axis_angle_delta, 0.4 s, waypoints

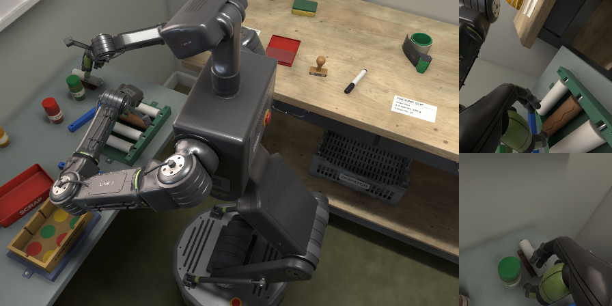R 639 -234 115, 35 30 -89, 52 -85 -8, 35, tips 15 22 125, 24 71 126, 6 71 125, -10 40 66, -22 39 59. L 417 -139 105, 39 -10 -92, 11 99 -7, 41, tips 15 -19 124, 24 -75 125, 6 -74 125, -10 -40 66, -21 -39 59. Base. Camera -201 628 1147, 19 -55 -81, -95 -32 0

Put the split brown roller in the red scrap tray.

right position: 2.2 -2.2 -0.1; rotation: 0.21 0.04 -0.98 16.4; thumb: 0.0 0.0 -0.1; middle: 0.0 0.0 0.0; ring: 0.0 0.0 -0.1; little: 0.0 0.1 -0.1
left position: -0.2 -1.4 -0.7; rotation: 0.03 -0.99 -0.16 3.1; gripper: 4.1; thumb: 0.0 0.0 0.0; index: 0.0 -0.1 0.1; middle: 0.0 -0.1 0.0; ring: 0.0 -0.1 -0.1; little: 0.1 0.0 -0.1
base: 0.0 0.0 0.0
